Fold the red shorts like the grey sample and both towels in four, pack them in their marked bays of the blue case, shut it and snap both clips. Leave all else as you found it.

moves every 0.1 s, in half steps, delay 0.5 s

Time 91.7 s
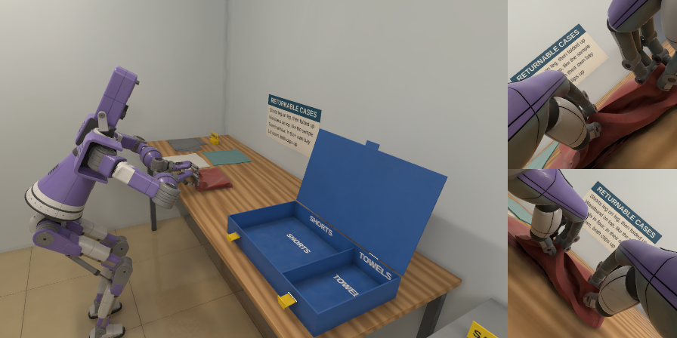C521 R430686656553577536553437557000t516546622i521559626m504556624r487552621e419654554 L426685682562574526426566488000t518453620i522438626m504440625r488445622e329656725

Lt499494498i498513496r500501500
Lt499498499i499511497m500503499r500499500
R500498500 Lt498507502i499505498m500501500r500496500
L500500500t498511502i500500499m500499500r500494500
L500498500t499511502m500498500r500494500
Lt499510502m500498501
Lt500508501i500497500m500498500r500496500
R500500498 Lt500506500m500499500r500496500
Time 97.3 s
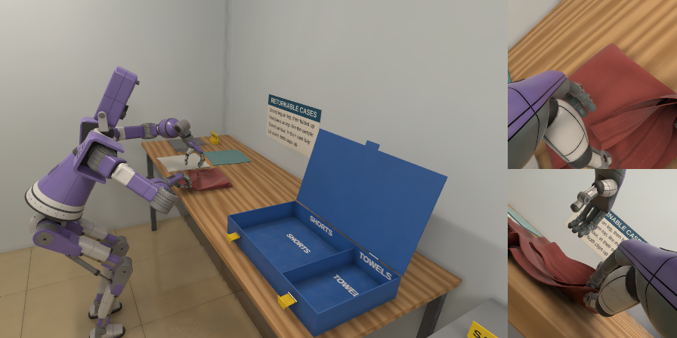C521 R421687651560570539547430554000t516546622i521559626m504556624r487552621e416659553 L425667684478597488407476472061t515491624i521415625m504415625r487414622e349633721

L498520498
hold
hold
hold
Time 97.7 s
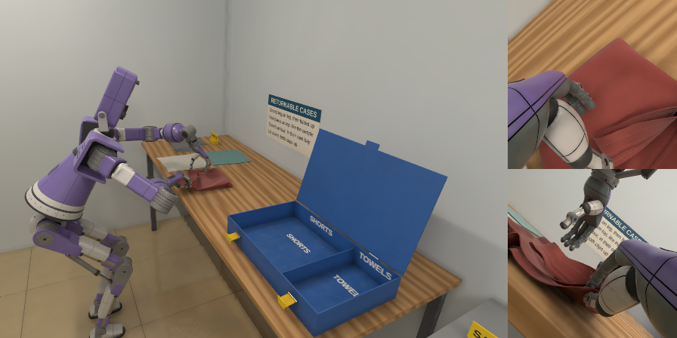C521 R420687651560570539547430554000t516546622i521559626m504556624r487552621e416659553 L430678688478597488407475472072t515497624i521410625m504409625r487410622e351638720

hold
L491500491
L480500482
R500500500 L476500480
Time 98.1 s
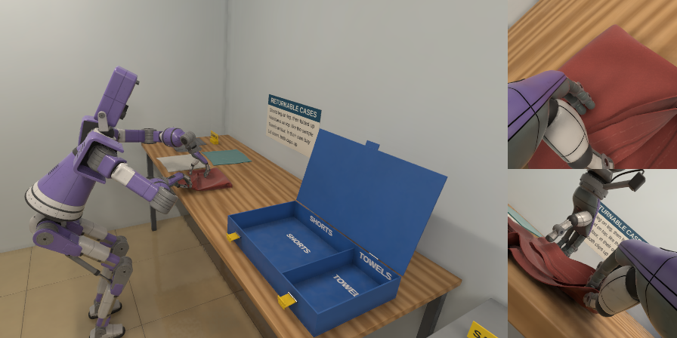C521 R421687651560570539547430554000t516546622i521559626m504556624r487552621e416659553 L430684688478597488407476472072t515497624i521410625m504409625r487409622e350640720

L474500480
L474500480
L474500480500500498500
L474500482
L475500484
